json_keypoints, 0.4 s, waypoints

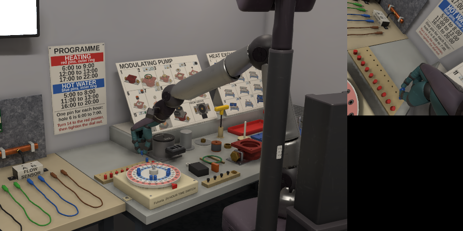R 475 314 59, 0 0 -100, 76 65 0, 0, tips 14 36 124, 16 56 125, 6 44 67, -10 41 59, -21 39 53. Base. Camera -823 703 585, 89 -35 -28, -36 -93 1
{"arm": {"points": [475.2, 314.2, 178.7, 467.2, 307.6, 58.7, 482.3, 320.7, 58.6], "thumb": [13.9, 36.4, 123.9], "index": [16.3, 55.9, 125.4], "middle": [6.5, 43.7, 67.0], "ring": [-9.8, 40.5, 58.8], "little": [-21.0, 39.3, 53.5]}, "base": [0.0, 0.0, 0.000]}

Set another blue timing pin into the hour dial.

{"arm": {"points": [399.1, 302.2, 223.5, 393.5, 293.4, 103.5, 404.0, 310.4, 103.5], "thumb": [17.0, 48.4, 120.9], "index": [18.1, 44.6, 121.1], "middle": [6.4, 43.7, 64.4], "ring": [-9.8, 41.2, 57.3], "little": [-20.8, 40.3, 51.9]}, "base": [-0.3, 0.2, 0.000]}
